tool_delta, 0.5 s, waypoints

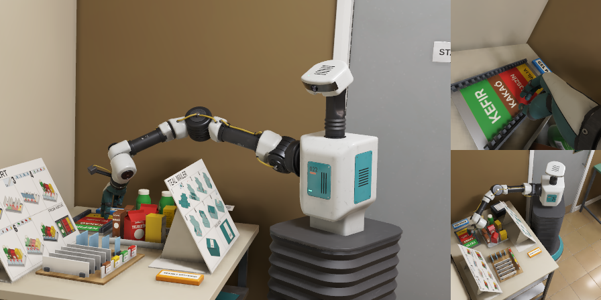R -401 566 2149, -15 99 -5, -30 0 95, 13, tips 15 33 124, 23 61 125, 7 61 125, -10 40 65, -22 40 57. Base. Camera 1470, 1 14 99, 100 -5 0

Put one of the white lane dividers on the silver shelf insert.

R501498479500500500501t500499500i500500500m500500500r500500500l500499502
